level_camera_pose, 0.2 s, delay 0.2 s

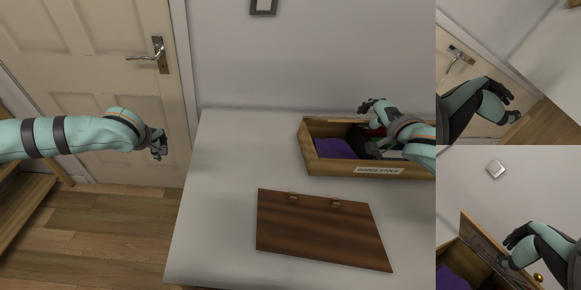R 395 364 440, 3 78 62, 5 -62 78, 22, tips 13 22 104, 17 56 105, 3 57 105. L -171 442 385, 0 100 0, -10 0 -99, 22, tips 13 -22 104, 18 -57 105, 3 -56 105. Base. Head 5 38. Camera 565, -1 73 68, 100 1 0
R599591360503578562505438578022t500500500i500500500m500500500 L457610346500600500490500401022t500500500i500500500m500500500 B500500500 E500500

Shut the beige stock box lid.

R599596356503577564505436577020t500502500m500500501
